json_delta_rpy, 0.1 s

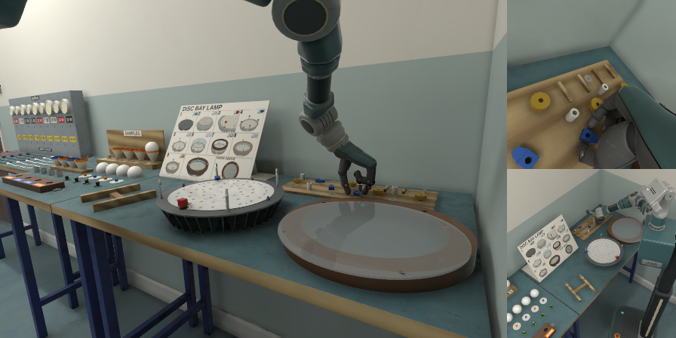R 496 -574 22, 10 2 -99, 10 -100 -1, 15, tips 15 26 124, 15 67 125, 6 43 74, -10 40 66, -21 39 60. Base. Camera -290 -474 249, 96 21 -21, 21 -98 -5

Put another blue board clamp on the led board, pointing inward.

{"arm": {"grip": 0.16, "thumb": {"thumb_x": -0.5, "thumb_y": 1.0, "thumb_z": 0.0}, "index": {"index_x": -1.1, "index_y": -0.5, "index_z": -0.1}}}
